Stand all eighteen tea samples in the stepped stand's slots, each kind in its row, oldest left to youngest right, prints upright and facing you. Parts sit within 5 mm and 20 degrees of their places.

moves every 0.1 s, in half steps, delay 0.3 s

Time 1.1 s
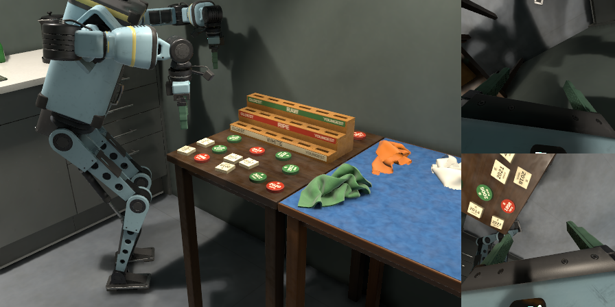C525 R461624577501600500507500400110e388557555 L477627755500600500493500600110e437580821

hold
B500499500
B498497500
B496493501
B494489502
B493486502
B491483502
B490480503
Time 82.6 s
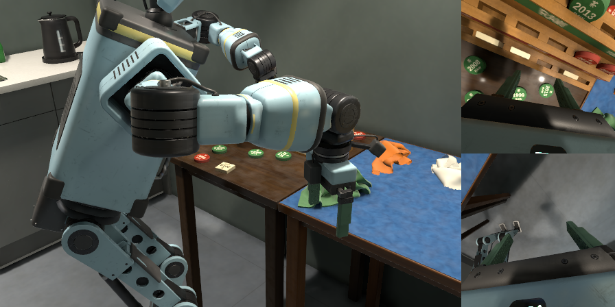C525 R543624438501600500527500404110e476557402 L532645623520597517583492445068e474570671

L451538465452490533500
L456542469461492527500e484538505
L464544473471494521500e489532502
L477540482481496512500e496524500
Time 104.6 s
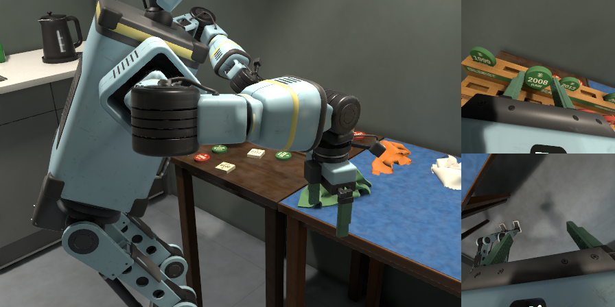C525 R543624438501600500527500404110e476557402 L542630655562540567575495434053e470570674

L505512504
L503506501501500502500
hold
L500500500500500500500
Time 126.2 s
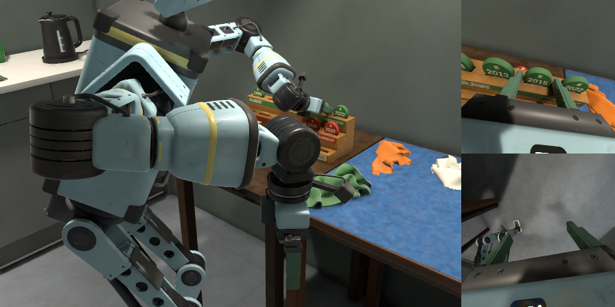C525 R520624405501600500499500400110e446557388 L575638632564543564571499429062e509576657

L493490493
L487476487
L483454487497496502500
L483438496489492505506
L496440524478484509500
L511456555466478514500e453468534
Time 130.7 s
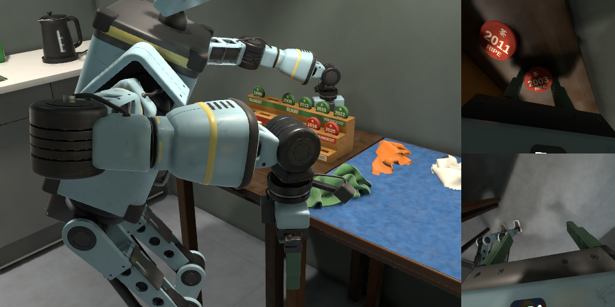C525 R520624405501600500499500400110e446557388 L585671660499600500600501504054e512591652

L493422493500504500500
L488398484500512500500
L479386475498518501500
L471386466498524501500e465446531
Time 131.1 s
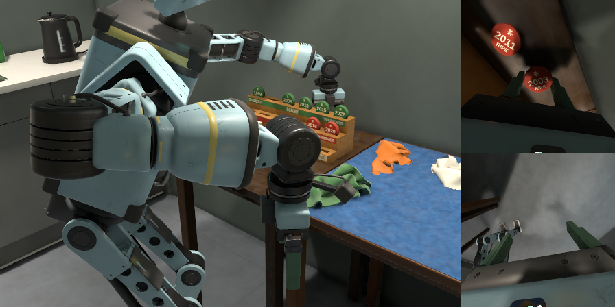C525 R520624405501600500499500400110e446557388 L584662660500600500600500502054e511586654

L463390457498530501500e468448528
L457396447499538503500
L451404441499542503500
L445418433498544501500
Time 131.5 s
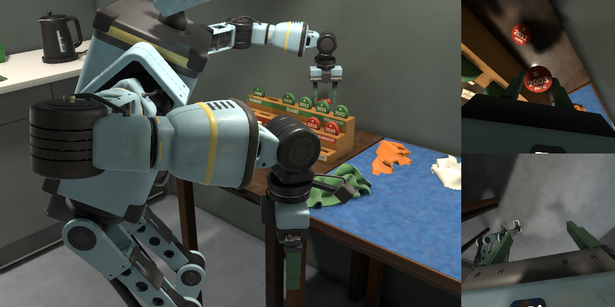C525 R520624405500600500499500400110e446557388 L579638654500600500599500488054e504575662

L439428427498546501500
L435442420498548501500
L433456417498550501500e480484510
L428476413499550503500e486488509
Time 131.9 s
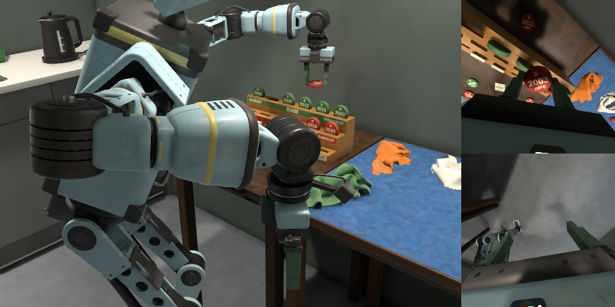C525 R520624405501600500499500400110e446557388 L568618641500600500591500458054e496568667

L427492411501550502500e491494501
L427512411499550503500e497500499
L428526413498552501500
L430544416498550501500
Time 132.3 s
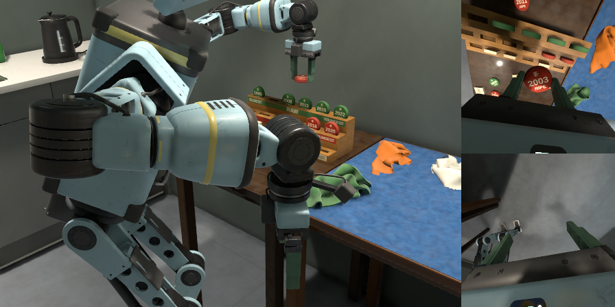C525 R520624405501600500499500400110e446557388 L553610623500600501570500428054e492565669

L435560420498548501500
L441576426498546501500
L445586433498544501500e531520482
L451596441498540501500
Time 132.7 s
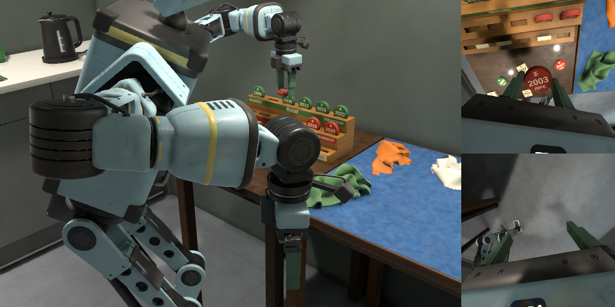C525 R520624405501600500499500400110e446557388 L538617606500600501539501408054e492566669

L458604449500536500500
L464612459500530500500
L472612468500524500500
L482600479498516501500
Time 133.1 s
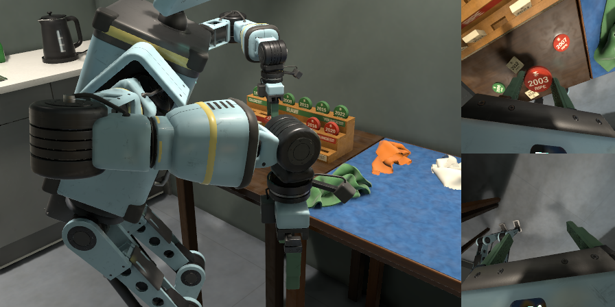C525 R520624405501600500499500400110e446557388 L526636592500600500508500400054e499571665

L487582487500510500500e517538482
L494558494
L498540497
L500524500
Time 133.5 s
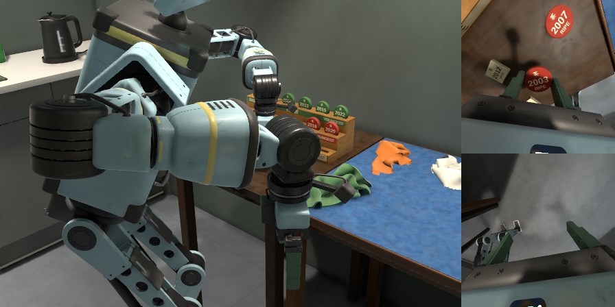C525 R520624405501600500499500400110e446557388 L521659586499600500493500400054e506582659

L498512501
L500504500
hold
L500500500
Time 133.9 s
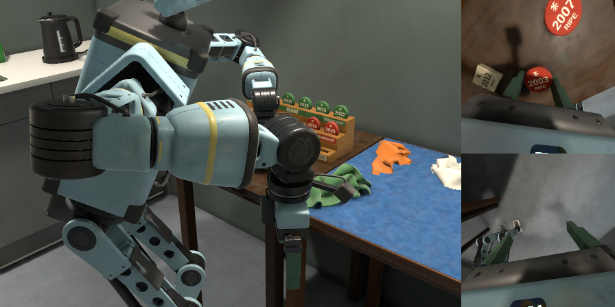C525 R520624405501600500499500400110e446557388 L520667585499600501492500400054e507587657

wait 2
L498508501498502501500
L497516499
L499516498
L500512500
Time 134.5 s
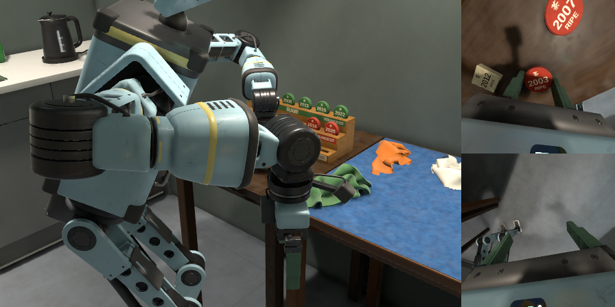C525 R520624405501600500499500400110e446557388 L520667585499600500491500400054e507587657

L500508500
L500504500
L500502500
hold
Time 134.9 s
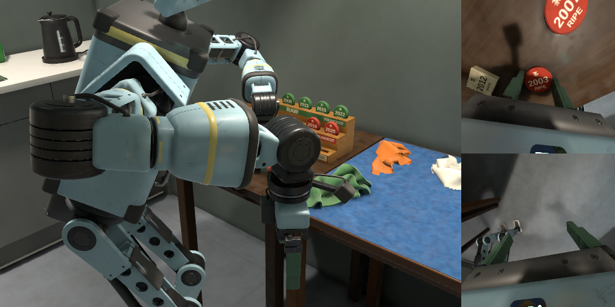C525 R520624405501600500499500400110e446557388 L520670585499600500491500400054e507589657

hold
L500500500500500500510
L500500500500500500509
hold
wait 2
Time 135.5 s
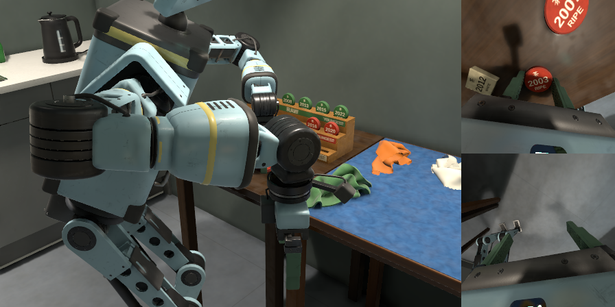C525 R520624405501600500499500400110e446557388 L520671585499600500491500400057e507589657

hold
L500484500
L501464502
L503440505500494500500
L504420510503486501505
L510404520506470501500e487446520
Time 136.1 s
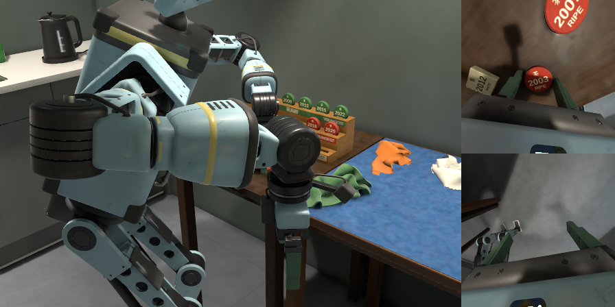C525 R520624405501600500499500400110e446557388 L520669585499600500491500400063e507589657

L515398531507456503500e481444519
L517404539508446502500e477452519
L520418542508440502500e476462518
L521434544509438504500e480470513
